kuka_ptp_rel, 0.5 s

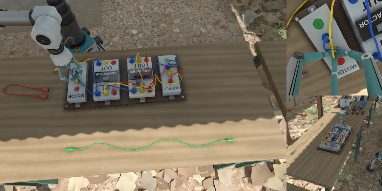R joints 100 51 -91 88 92 -92 51, 662 -347 86, 1 0 -100, 97 -23 1, 1, tips 0 -8 198, 5 4 197, -5 4 197. Torso joints 277. Base. Camera 1236 -495 876, -30 32 -90, 76 65 -2

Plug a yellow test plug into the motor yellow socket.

PTP_REL {A1 7.69, A2 4.57, A3 2.39, A4 8.81, A5 4.84, A6 -7.34, A7 3.08}
GRIP(27.1)
SET_thumb({thumb_x 0.0, thumb_y -19.5, thumb_z 4.7})
SET_index({index_x 23.2, index_y 12.9, index_z 6.4})
SET_middle({middle_x -22.7, middle_y 13.0, middle_z 6.4})
